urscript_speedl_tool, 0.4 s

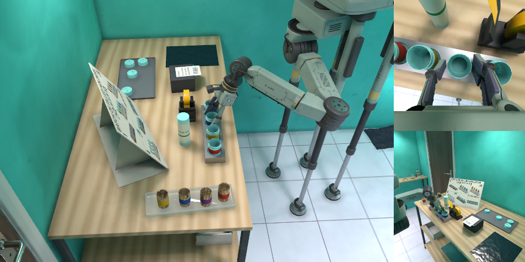R 47 968 1066, -41 91 -10, -23 0 97, 58. Base. Camera 1031, -1 70 71, 100 2 0

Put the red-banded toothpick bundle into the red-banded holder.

speedl(in_tool([0.025, -0.001, -0.051, 0.00, 0.00, 0.00]), a=5)
rq_move(132)
set_base([0.000, 0.000, 0.000])
